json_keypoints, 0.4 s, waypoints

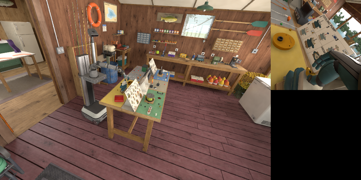R 632 138 182, 0 0 -100, 72 69 0, 26, tips 13 20 104, 18 58 105, 3 60 105. Base. Camera 1502 -1217 998, -39 76 -52, 86 50 8
{"arm": {"points": [631.8, 138.0, 302.0, 615.3, 121.7, 182.0, 648.8, 153.7, 182.0], "thumb": [13.0, 20.3, 104.1], "index": [17.8, 58.2, 105.3], "middle": [3.5, 60.3, 105.1]}, "base": [0.0, 0.0, 0.000]}

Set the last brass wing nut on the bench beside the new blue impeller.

{"arm": {"points": [621.4, 138.2, 301.1, 608.6, 122.0, 181.1, 634.9, 153.4, 181.1], "thumb": [12.8, 22.8, 104.2], "index": [17.8, 56.2, 105.5], "middle": [3.5, 56.8, 105.1]}}
